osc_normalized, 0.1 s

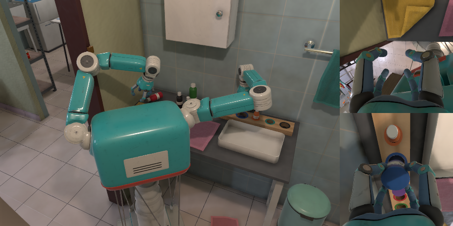R 227 -652 113, -6 -4 -100, 5 100 -5, 48, tips 0 -34 123, 31 0 123, 0 27 123, -30 0 123. L 268 -57 275, 34 30 -89, 1 -95 -31, 56, tips 0 34 123, 35 0 123, 0 -35 123, -35 0 123. Base. Camera -925 95 1020, 78 -20 -59, -27 -96 -3

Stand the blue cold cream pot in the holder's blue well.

[-0.001, -0.003, -0.051, 0.000, 0.000, 0.000, 0.48, 0.000, 0.000, 0.000, 0.000, 0.000, 0.000, 0.000, 0.000, 0.000, 0.000, 0.000, 0.000, 0.000, 0.000, 0.000, 0.000, 0.000, 0.000, 0.12, 0.000, 0.000, 0.000, 0.000, 0.000, 0.000, 0.000, 0.000, 0.000, 0.000, 0.000, 0.000, 0.000, 0.000, 0.000]
